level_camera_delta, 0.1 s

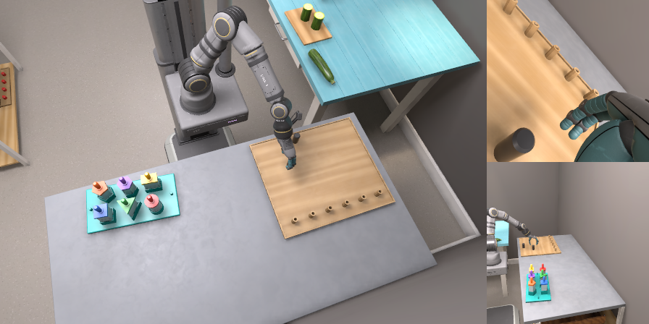R 210 1082 505, -1 100 -1, 31 -1 -95, 49, tips 13 8 104, 20 71 105, 5 70 105. Base. Camera 1988, 4 91 41, 100 -4 0

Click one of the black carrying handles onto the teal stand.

R527506506500499499501t500501500i500499500m500499500 B500500500
